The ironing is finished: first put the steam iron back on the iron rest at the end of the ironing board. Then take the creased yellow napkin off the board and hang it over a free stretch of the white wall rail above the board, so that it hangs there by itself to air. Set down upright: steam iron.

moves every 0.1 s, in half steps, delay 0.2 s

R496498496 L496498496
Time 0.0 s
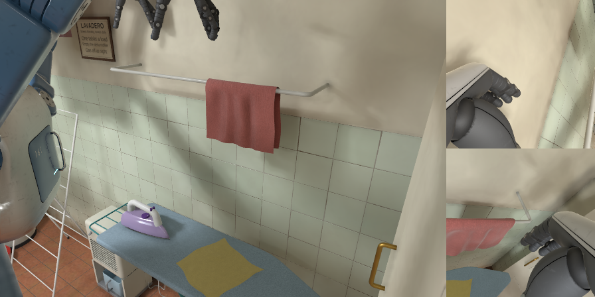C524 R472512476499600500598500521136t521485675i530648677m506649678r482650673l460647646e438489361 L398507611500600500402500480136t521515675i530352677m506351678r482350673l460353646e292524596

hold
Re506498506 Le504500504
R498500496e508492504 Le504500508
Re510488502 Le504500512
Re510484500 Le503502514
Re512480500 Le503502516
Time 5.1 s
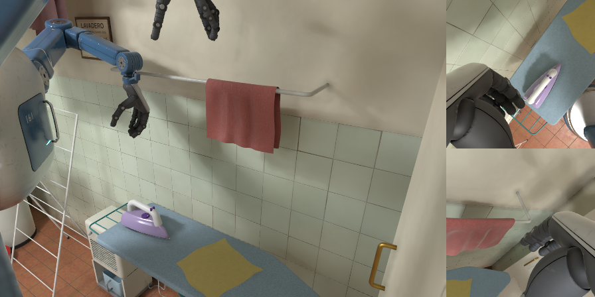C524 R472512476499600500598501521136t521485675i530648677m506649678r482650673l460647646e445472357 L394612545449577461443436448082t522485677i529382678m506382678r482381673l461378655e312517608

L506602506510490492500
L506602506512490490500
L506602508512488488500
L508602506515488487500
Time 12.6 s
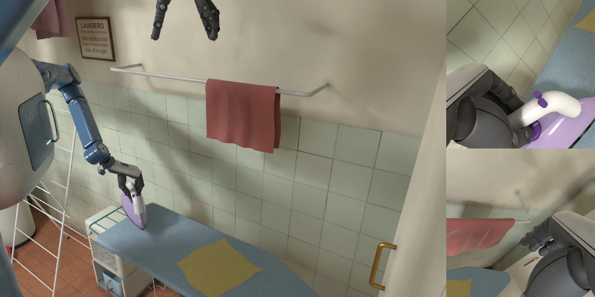C524 R472512476499600500598501521136t521485675i530648677m506649678r482650673l460647646e445472356 L387701560501600502407502464000t522442675i531419677m506426676r483418671l461408655e309560611

L461490524500536500500
L463490525502536500500
L463490525502536500500
L461488524502538500500
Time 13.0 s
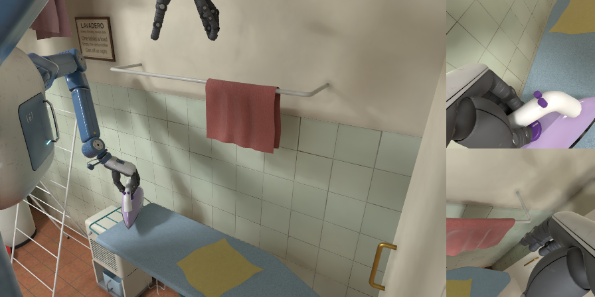C524 R472512476499600500598501521136t521485675i530648677m506649678r482650673l460647646e445472356 L380701565501600502401502487000t522442675i531419677m506426676r483418671l461408655e315548613

L461488522502538500500e530456499
L461490524502536502500
L461490524502536502500
L461490524502536500500t500473489m500505498
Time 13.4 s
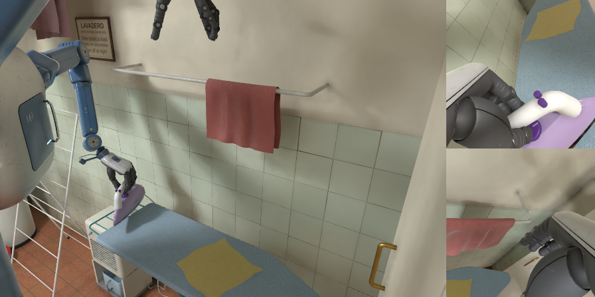C524 R472512476499600500598501521136t521485675i530648677m506649678r482650673l460647646e445472356 L372700571502600503401502516000t522442675i531419677m506426676r483418671l461408655e321538613

L459492524500536500500
L459498526500534500500
L463506525502532500500
L471520517502526500500
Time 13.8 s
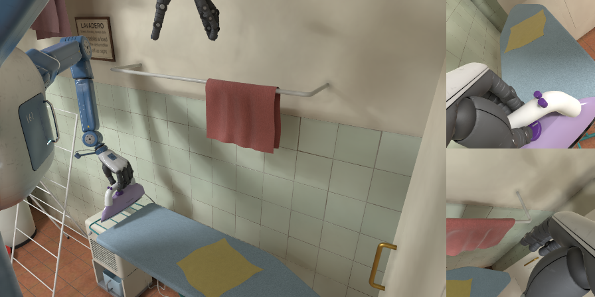C524 R472512476499600500598501521136t521485675i530648677m506649678r482650673l460647646e445472356 L362701578502600503411501546000t522442675i531419677m506426677r483418671l461408655e325533613

L478530511500520500500
L486524505
L494512500
L498500496
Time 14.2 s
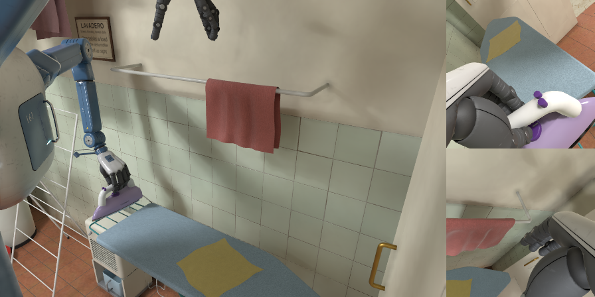C524 R472512476499600500598501521136t521485675i530648677m506649678r482650673l460647646e445472356 L357708582503600503421500561000t522442675i531419677m506426677r483418671l461408655e323539613

hold
hold
hold
hold
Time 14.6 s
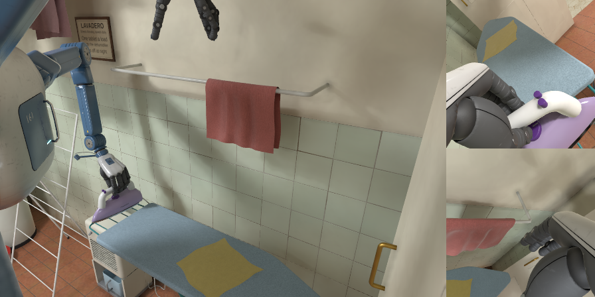C524 R472512476499600500598501521136t521485675i530648677m506649678r482650673l460647646e445472356 L356710582503600503421500561000t522442675i531419677m506426677r483418671l461408655e322541614

hold
hold
hold
hold
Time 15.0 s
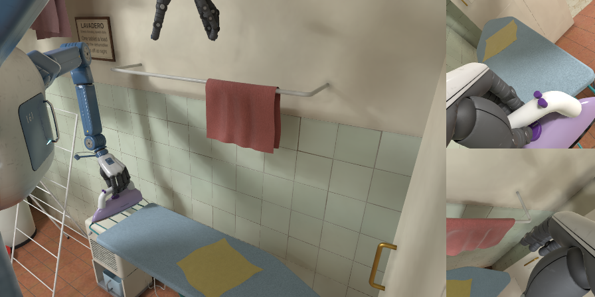C524 R472512476499600500598501521136t521485675i530648677m506649678r482650673l460647646e445472356 L356710582503600503421500561000t522442675i531419677m506426677r483418671l461408655e322540613

hold
Lt499473489m500504498
L498494496
L496500498500498500500
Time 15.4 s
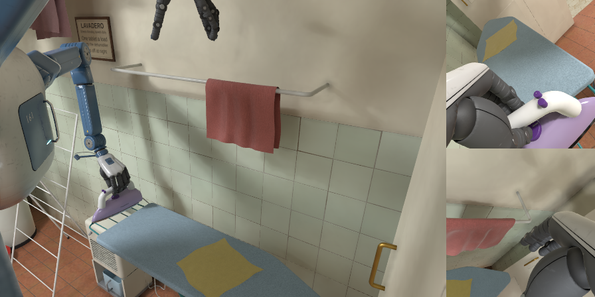C524 R472512476499600500598501521136t521485675i530648677m506649678r482650673l460647646e445472356 L356710582503600503421500561000t522442675i531419677m506426677r483418671l461408655e322540613

L494510502498494502500
L492518504496492502500
L492520502496492502500
L494518500498494500500
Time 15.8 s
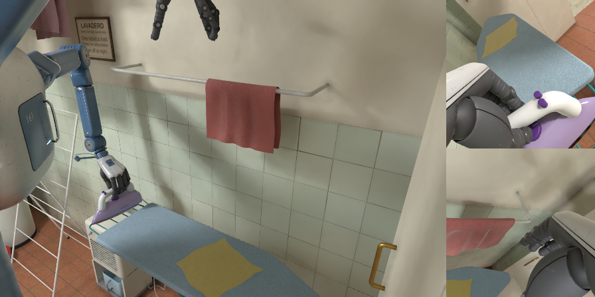C524 R472512476499600500598501521136t521485675i530648677m506649678r482650673l460647646e445472356 L356713583501600502419500559000t522442675i531419677m506426677r483418671l461408655e320543613

L496514498500496500500e482530497
Re504502510 L498508498e496524500
L500504496e504518498
L498500498e506514500
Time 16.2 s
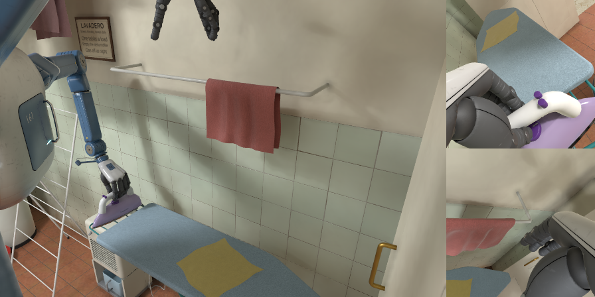C524 R472512476499600500598501521136t521485675i530648677m506649678r482650673l460647646e445472356 L355719583500600500417500555000t522442675i531419677m506426677r483418671l461408655e315550613

Re504504512 L498498498e506512500
Le504508498
Le500508500
Le500508500
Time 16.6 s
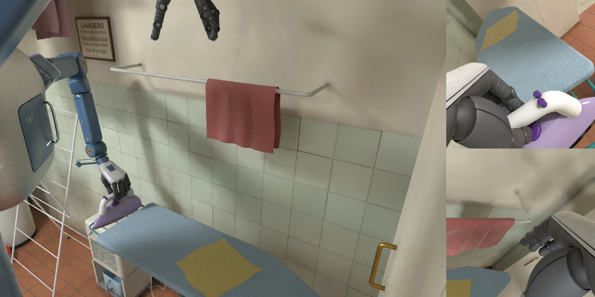C524 R472512475499600500598501521136t521485675i530648677m506649678r482650673l460647646e445473356 L355721583500600500417500555000t521442675i531420677m506426676r483419671l461408655e316552613

Le502508500
Lt500475490r500502500l500503500e502506500
Le502506500
Le502506500
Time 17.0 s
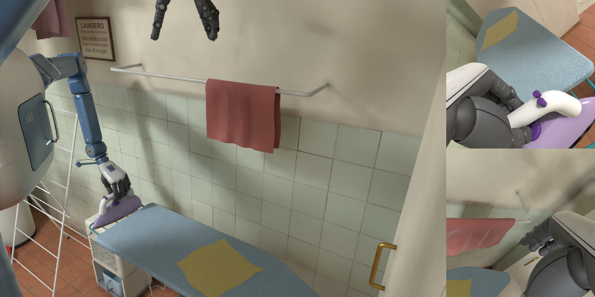C524 R472512476499600500598501521136t521485675i530648677m506649678r482650673l460647646e445473357 L355721583500600501417500555000t521441675i531420677m506427676r483419671l461408655e316552613

Lr500503499l500504499e502506500
Le502506500
Le502506500
Le502506500
Le502506500
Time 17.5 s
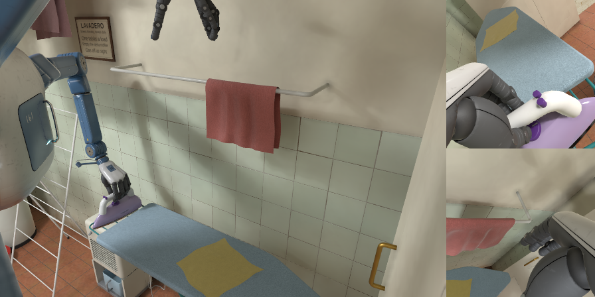C524 R472512476499600500598501521136t521485675i530648677m506649678r482650673l460647646e445473356 L355721583500600501417500555000t521441675i531420677m506427676r482420672l461408655e316552613

Le502506500
Le502506500
L498488496
hold
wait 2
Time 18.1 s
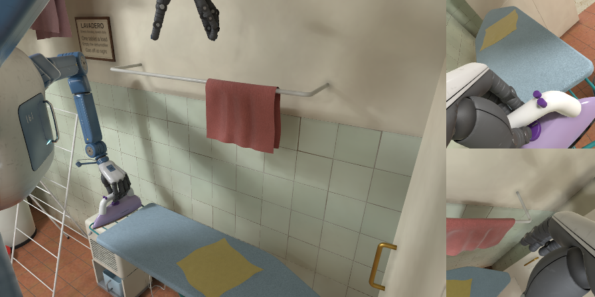C524 R472512476499600500598501521136t521485675i530648677m506649678r482650673l460647646e445473356 L355721583500600501417499555000t521442675i531420677m506427676r482420671l461408654e316552613

hold
R498508494t500501500i500499500m500499500r500499500l500499501 L498490496t501480492i498514495m500501499
R500520496500498500500t500504501i500496501m500495500r500495500l500497502 L498496496t500492498i499505499m500501500r500501500l500501500
R504540498500496500500t500508501i500493501m500492500r500492500l500495503 Lt500501500i501500500m500499500r500499500l500499500
